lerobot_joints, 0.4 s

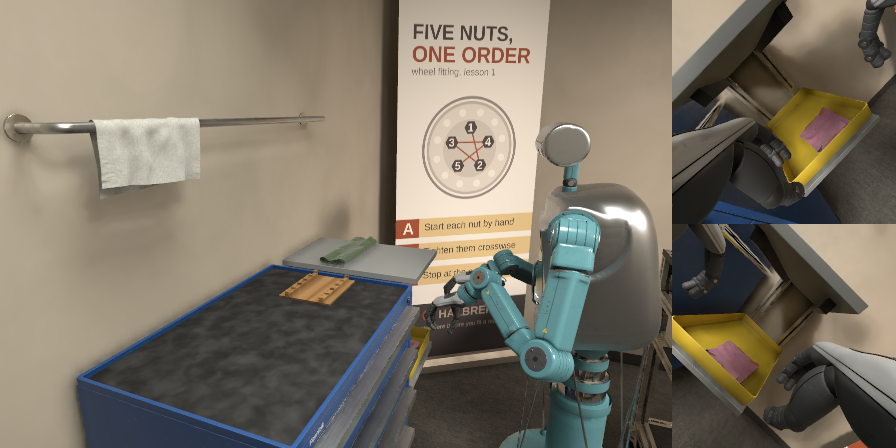R joints 13 19 -51 132 -26 -82 48, 408 -71 783, 28 2 -96, 96 7 28, 36, tips 15 21 125, 21 72 125, 4 72 125. L joints 14 27 -36 136 -3 -87 41, 414 143 782, 10 -1 -100, -99 7 -10, 36, tips 15 -21 124, 21 -72 125, 4 -72 125. Torso joints 234. Base. Camera 182 1427 1439, 41 -88 -24, -91 -42 -1
{"right_j1.pos": 13.2, "right_j2.pos": 19.5, "right_j3.pos": -51.4, "right_j4.pos": 131.7, "right_j5.pos": -26.2, "right_j6.pos": -82.3, "right_j7.pos": 48.1, "right_grip.pos": 37, "right_thumb_x.pos": 15.2, "right_thumb_y.pos": 21.2, "right_thumb_z.pos": 124.5, "right_index_x.pos": 21.0, "right_index_y.pos": 71.8, "right_index_z.pos": 125.3, "right_middle_x.pos": 4.0, "right_middle_y.pos": 72.0, "right_middle_z.pos": 125.4, "left_j1.pos": 13.5, "left_j2.pos": 27.1, "left_j3.pos": -36.2, "left_j4.pos": 135.8, "left_j5.pos": -3.4, "left_j6.pos": -86.9, "left_j7.pos": 40.8, "left_grip.pos": 37, "left_thumb_x.pos": 15.3, "left_thumb_y.pos": -21.5, "left_thumb_z.pos": 124.4, "left_index_x.pos": 21.2, "left_index_y.pos": -72.0, "left_index_z.pos": 125.0, "left_middle_x.pos": 4.1, "left_middle_y.pos": -72.3, "left_middle_z.pos": 124.9, "t1.pos": 234.2, "forward.pos": 0.0, "left.pos": 0.0, "turn_left.pos": 0.0}

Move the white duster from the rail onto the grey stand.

{"right_j1.pos": 10.1, "right_j2.pos": 17.0, "right_j3.pos": -47.9, "right_j4.pos": 130.4, "right_j5.pos": -25.9, "right_j6.pos": -80.0, "right_j7.pos": 44.6, "right_grip.pos": 37, "right_thumb_x.pos": 15.1, "right_thumb_y.pos": 20.9, "right_thumb_z.pos": 124.6, "right_index_x.pos": 20.9, "right_index_y.pos": 72.0, "right_index_z.pos": 125.4, "right_middle_x.pos": 4.0, "right_middle_y.pos": 71.0, "right_middle_z.pos": 125.0, "left_j1.pos": 11.9, "left_j2.pos": 25.6, "left_j3.pos": -34.6, "left_j4.pos": 134.4, "left_j5.pos": -3.7, "left_j6.pos": -85.6, "left_j7.pos": 38.9, "left_grip.pos": 37, "left_thumb_x.pos": 15.3, "left_thumb_y.pos": -21.2, "left_thumb_z.pos": 124.4, "left_index_x.pos": 21.2, "left_index_y.pos": -71.4, "left_index_z.pos": 125.3, "left_middle_x.pos": 4.1, "left_middle_y.pos": -72.1, "left_middle_z.pos": 125.2, "t1.pos": 256.5, "forward.pos": 0.2, "left.pos": 0.2, "turn_left.pos": 0.0}
